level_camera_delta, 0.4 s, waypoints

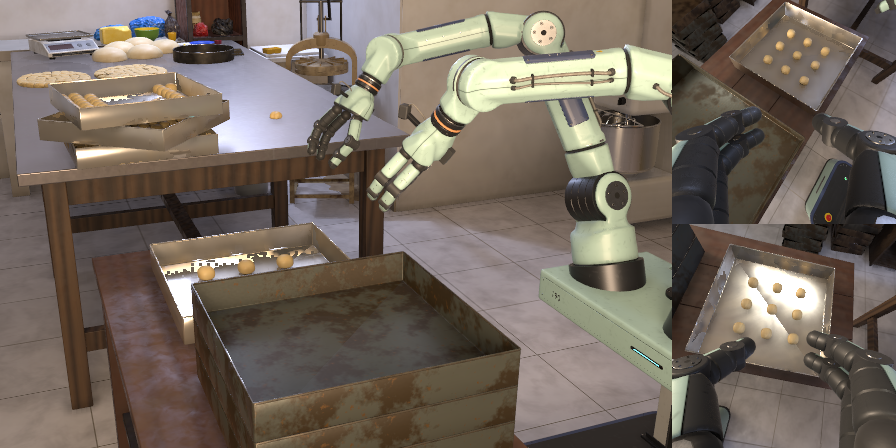R -27 526 1904, -53 82 -23, -47 -6 88, 62, tips 0 -47 177, 15 37 178, -15 37 178. L 102 484 1490, -48 80 36, 54 -5 84, 62, tips 0 47 177, 15 -37 178, -15 -37 178. Camera 820, 0 35 94, 100 1 0

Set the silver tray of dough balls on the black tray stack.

R428553528499506502477t500518498i500487498m500487498 L431549554492468499477t500481497i500512498m500512498
